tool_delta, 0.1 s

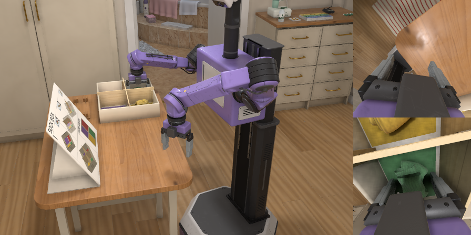R -223 897 1898, 0 100 0, -98 0 -21, 94. L -9 811 1215, 0 100 0, -86 0 51, 94. Base. Camera 917, -1 48 88, 100 1 0

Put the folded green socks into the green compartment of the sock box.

R500500495 L500500500 B500500500
